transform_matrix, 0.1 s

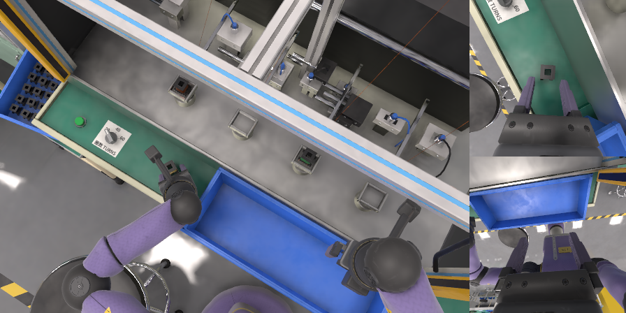R 326 37 344, 0 0 -100, 0 -100 0, 68. L 328 422 96, 32 50 -81, 84 -54 0, 41. Camera 227 196 1051, 21 13 -97, 52 -86 0
right matrix: 1.000 -0.001 -0.001 0.326 -0.001 -1.000 -0.002 0.037 -0.001 0.002 -1.000 0.344; gripper: 0.068
left matrix: 0.430 0.844 0.321 0.328 0.682 -0.536 0.497 0.422 0.592 0.005 -0.806 0.096; gripper: 0.041

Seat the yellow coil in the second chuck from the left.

right matrix: 1.000 -0.001 0.000 0.326 -0.001 -1.000 0.000 0.037 0.000 0.000 -1.000 0.344
left matrix: 0.510 0.768 0.388 0.327 0.619 -0.641 0.455 0.421 0.597 0.008 -0.802 0.103
